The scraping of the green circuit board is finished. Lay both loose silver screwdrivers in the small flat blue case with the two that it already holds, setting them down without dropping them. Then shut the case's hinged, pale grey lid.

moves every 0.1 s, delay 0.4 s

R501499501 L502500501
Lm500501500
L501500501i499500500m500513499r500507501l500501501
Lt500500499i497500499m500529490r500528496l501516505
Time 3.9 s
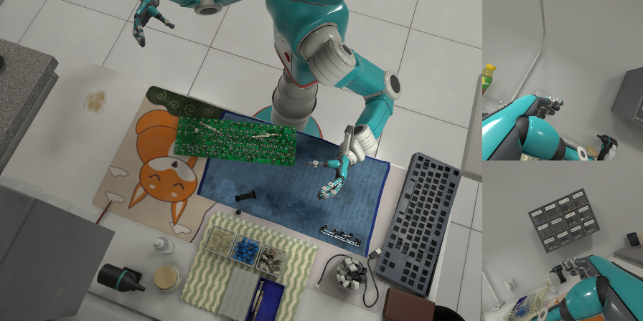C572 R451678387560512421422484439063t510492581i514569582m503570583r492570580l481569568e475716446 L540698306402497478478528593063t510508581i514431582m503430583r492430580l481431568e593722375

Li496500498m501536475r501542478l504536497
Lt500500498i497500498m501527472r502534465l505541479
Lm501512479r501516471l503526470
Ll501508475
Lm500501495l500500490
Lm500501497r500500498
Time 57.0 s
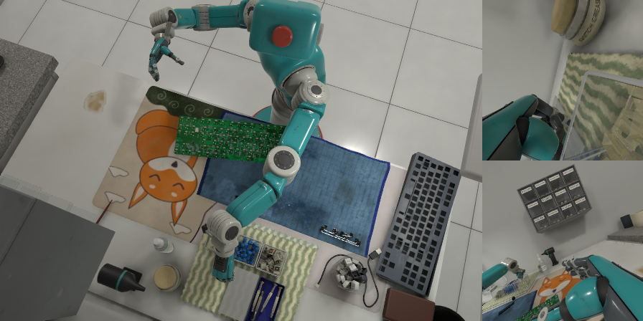C572 R451716386560512421422485439063t510492581i514569582m503570583r492570580l481569568e471750457 L491743258531593482541504591000t514471553i512468582m504471549r493474544l485474539e525716319

L507499500
L507498500
L506495502
L504492503
L504487504
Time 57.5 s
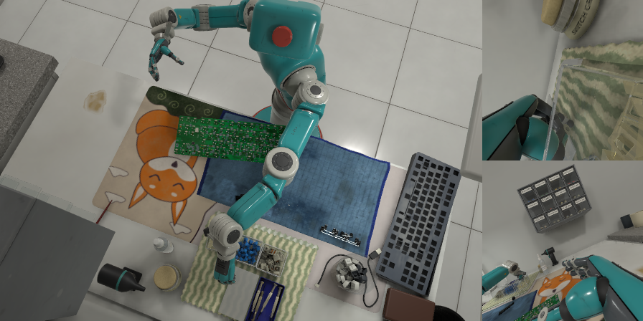C572 R451716386560512421422485439063t510492581i514569582m503570583r492570580l481569568e471750457 L492747256531593482541503591000t514471553i512468582m504471549r493474544l485474539e524718319

L505483504
L509480503
L512478501
L516478498499499500500
L519481496498498501500
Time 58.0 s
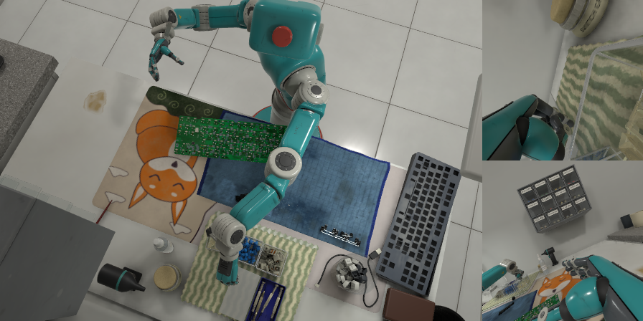C572 R451716386560512421422485439063t510492581i514569582m503570583r492570580l481569568e471750457 L493743256531593482541503591000t514471553i512468582m504471549r493474544l485474539e526717319

L520486492496497502500
L521491489494497503500
L520494488493496504500
L519497488493496504500
L518499488494496503500
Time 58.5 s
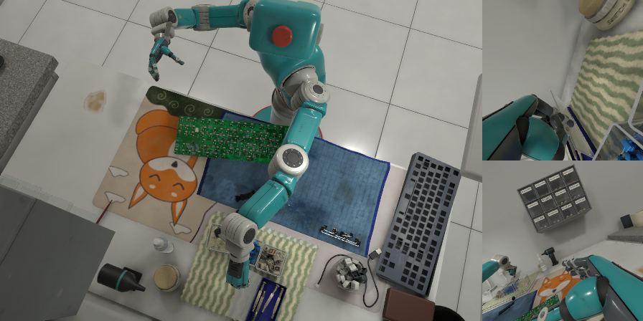C572 R451716386560512421422485439063t510492581i514569582m503570583r492570580l481569568e471750457 L500732254531593481539505592000t514471553i512468582m504471549r493474544l485474539e528712319

L517502488494496503500
L517506488494496504500
L517509489494497503500
L515512491495498502500
L513513494497498502500
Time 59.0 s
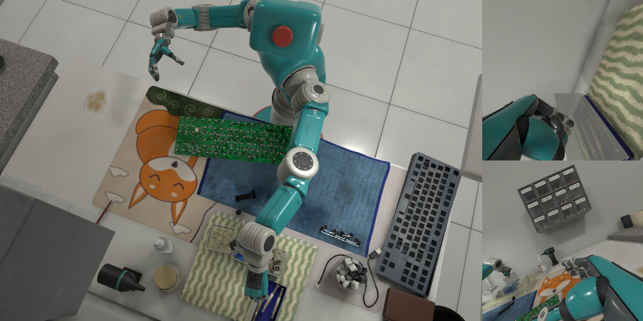C572 R451716386560512421422485439063t510492581i514569582m503570583r492570580l481569568e471750457 L510731245526592472531519593000t514471553i512468582m504471549r493474544l485474539e534713317

L510512497
L507511499
L505509501
L504508502
L502506502
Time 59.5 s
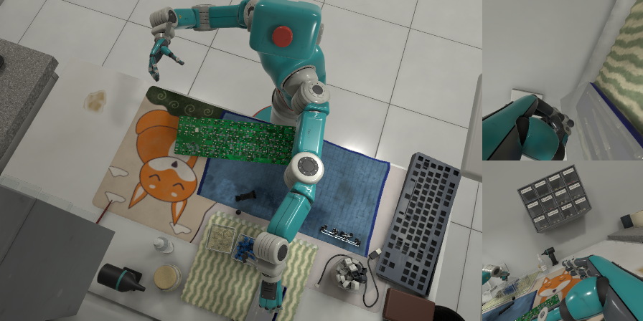C572 R451716386560512421422485439063t510492581i514569582m503570583r492570580l481569568e471750457 L517737239524591467526527593000t514471553i512468582m504471549r493474544l485474539e538717315

L502504501
L502503502
L501502503
L501501503
L501501503
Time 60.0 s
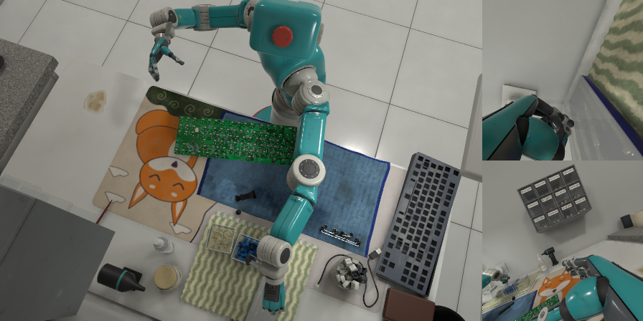C572 R451716386560512421422485439063t510492581i514569582m503570583r492570580l481569568e471750457 L519741238524591467526527593000t514471553i512468582m504471549r493474544l485474539e539719315

L501501503
hold
hold
hold
L501495503
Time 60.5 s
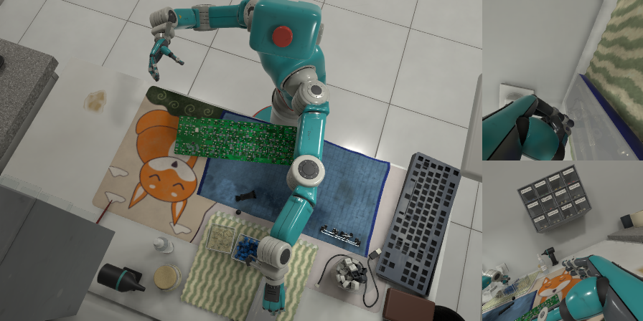C572 R451716386560512421422485439063t510492581i514569582m503570583r492570580l481569568e471750457 L519743238524591467526527593000t514471553i512468582m504471549r493474544l485474539e539719315

L501490504
L501483505
L501480505
L501485504
hold
hold
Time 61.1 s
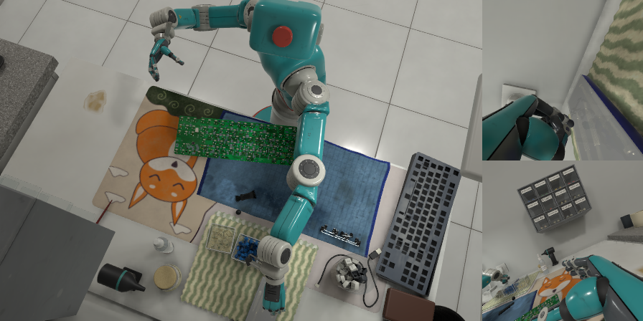C572 R451716386560512421422485439063t510492581i514569582m503570583r492570580l481569568e471750457 L519740238524591467526527593000t514471553i512468582m504471549r493474544l485474539e539718315

hold
hold
hold
L500499503
hold
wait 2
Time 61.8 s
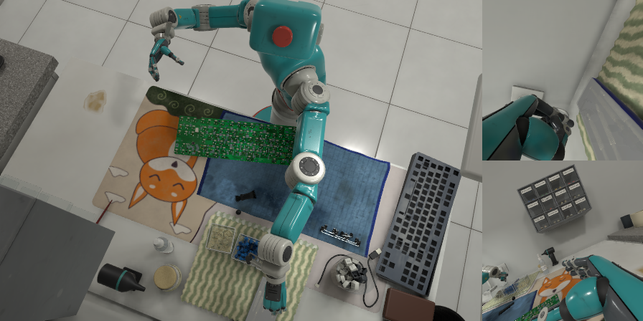C572 R451716386560512421422485439063t510492581i514569582m503570583r492570580l481569568e471750457 L519736239524591467526527593000t514471553i512468582m504471549r493474544l485474539e538716315

L503485508
L505471515
L509464525
L513465534
L517472542
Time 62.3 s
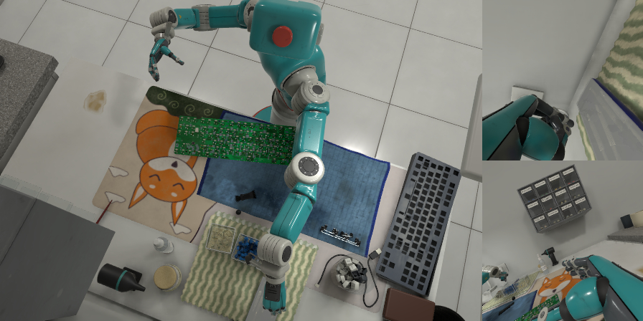C572 R451716386560512421422485439063t510492581i514569582m503570583r492570580l481569568e471750457 L518735239524591467526527593000t514471553i512468582m504471549r493474544l485474539e538716315

L518481545
L516489540
L512493531
L507496518
L502498508
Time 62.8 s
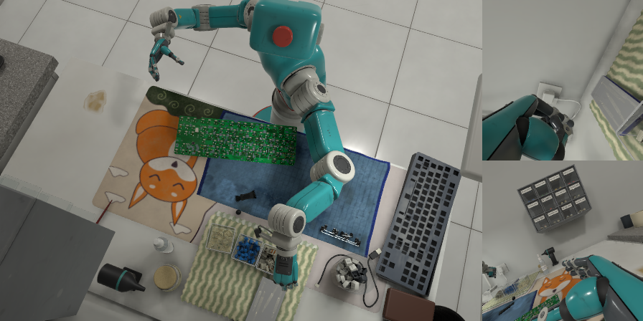C572 R452716386560512421422485439063t510492581i514569582m503570583r492570580l481569568e471750456 L525718257524591466526527593000t514471553i512468582m504471549r493474544l485474539e558716316

hold
hold
hold
hold
hold
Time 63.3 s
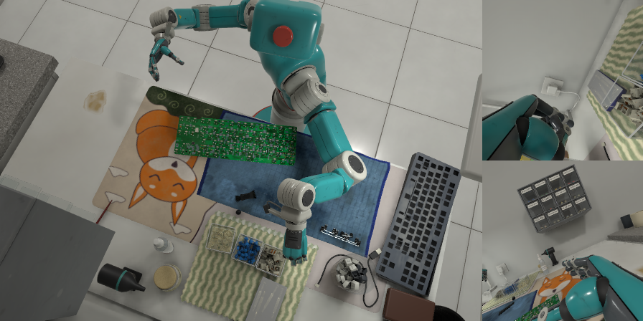C572 R451716386560512421422485439063t510492581i514569582m503570583r492570580l481569568e470750456 L528717265524591467526527593000t514471553i512468582m504471549r493474544l485474539e563719317

L500499500
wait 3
Lt500500501i500498500
Lt499501511i499489502m500499507r500500503l500500501
Lt497513525i499476503m499494521r500499516l500502510
Lt496528527i501469501m499476531r498482533l499493525
Lt497535517i503471498m499461525r498464533l496472531
Li503482497m500469513r497458520l496457518
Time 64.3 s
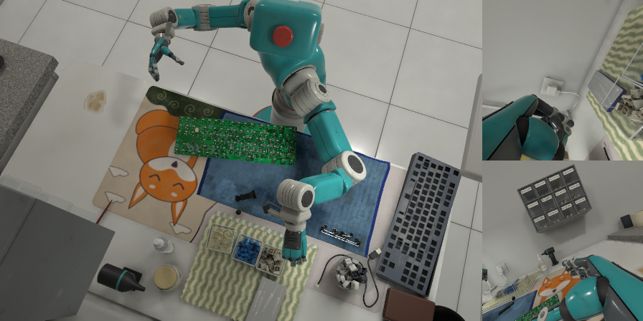C572 R451716386560512421422485439063t510492581i514569582m503570583r492570580l481569568e471750456 L528717265524591467526527593000t514471554i512468582m504471549r493474544l485474539e563719317

Lt499514499m500481502r500474505l497464503
Lm500492500r501487499l500482496
Lr501495499l500494497
hold
Ll500499499
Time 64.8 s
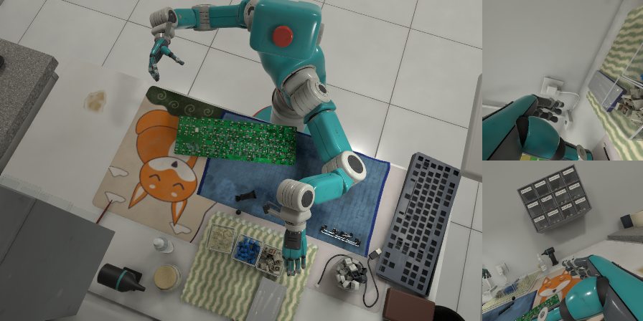C572 R451716386560512421422485439063t510492581i514569582m503570583r492570580l481569568e471750456 L528717265524591467526527593061t510505582i513432583m503436583r491438582l482443572e563719317

hold
hold
hold
hold
hold
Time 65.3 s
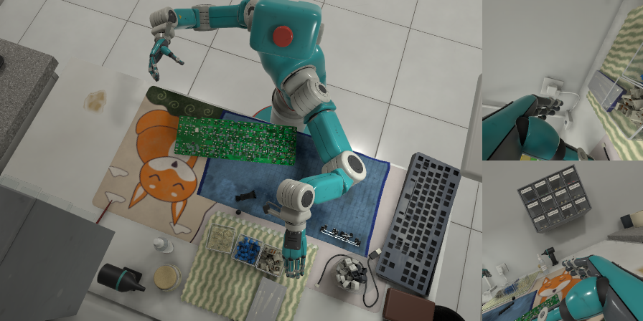C572 R451716386560512421422485439063t510492581i514569582m503570583r492570580l481569568e471750456 L528717265524591467526527593063t510508581i514431582m503431583r492430581l482434569e563719317

hold
hold
hold
hold
hold
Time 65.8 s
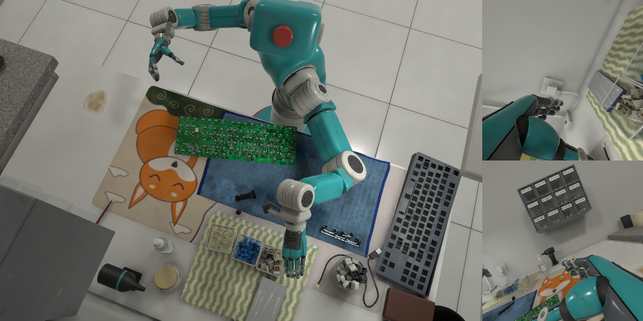C572 R451716386560512421422485439063t510492581i514569582m503570583r492570580l481569568e471750456 L528717265524591467526527593063t510508581i514431582m503431583r492430581l482434569e563719317

done
